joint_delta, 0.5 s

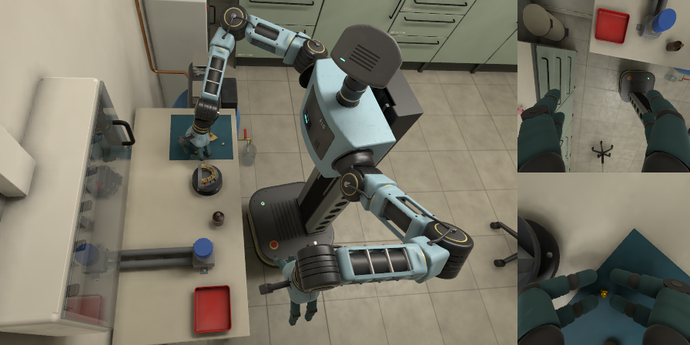R joints 100 41 -123 108 -106 46 -49, 496 -126 7, 29 18 -94, 54 -84 0, 13, tips 19 -15 109, 19 15 109, -19 14 109, -19 -15 109. L joints 21 123 -4 100 -55 101 -83, 342 456 338, 0 0 -100, 0 -100 0, 112, tips 19 66 131, 19 -66 131, -19 -66 131, -19 66 131. Torso joints 729. Base. Camera 536 536 1133, -21 -42 -88, -96 24 12

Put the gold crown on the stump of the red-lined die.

R491495495493491491505498t500502500i500498500m500497500r500503500 L498500502499500500500500 B500500500
